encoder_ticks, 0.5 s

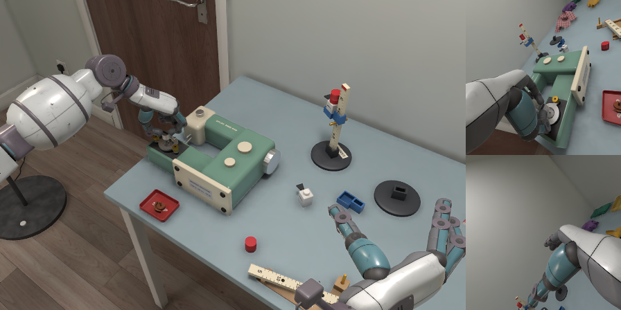R joints 100 37 -32 139 9 -103 126, 710 -155 450, 87 47 -15, 49 -86 13, 119, tips 21 -14 152, 30 130 154, 6 130 155. L joints 121 57 -74 63 108 -70 -44, 896 491 118, 2 -2 -100, -70 72 -3, 6, tips 24 -38 133, 27 -74 135, 9 -56 78. Torso joints 267. Base. Camera 314 -179 931, 55 41 -72, 58 -82 -2
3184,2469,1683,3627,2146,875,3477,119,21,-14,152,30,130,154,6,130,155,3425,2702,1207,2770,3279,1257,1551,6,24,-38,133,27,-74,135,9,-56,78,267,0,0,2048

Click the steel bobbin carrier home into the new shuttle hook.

3184,2469,1683,3627,2146,875,3477,119,21,-14,152,30,130,154,6,130,155,3421,2704,1205,2778,3268,1271,1570,0,26,-56,125,30,-57,126,9,-56,78,267,0,0,2048
